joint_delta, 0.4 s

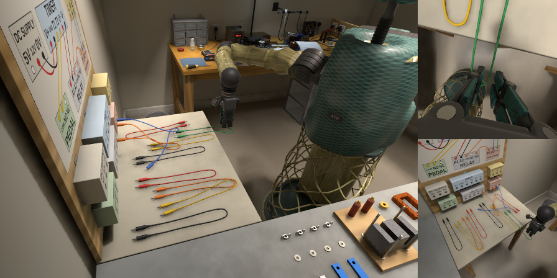R joints 146 98 34 144 -95 -95 80, 410 -403 19, 1 0 -100, -51 -86 0, 23. Torso joints 573. Base. Camera 1171 255 676, -56 -57 -61, -73 69 3

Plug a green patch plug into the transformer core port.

R521481528488549482501503 B500500500
